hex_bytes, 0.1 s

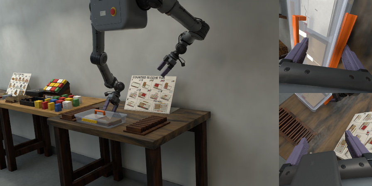R 134 256 2051, -66 74 14, -15 -32 94, 94. L -263 537 2134, -41 76 -50, 49 64 59, 81. Base. Camera 1398, -1 19 98, 100 6 0

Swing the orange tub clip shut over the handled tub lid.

8008008008008008000008007F87C4800800800258800800800
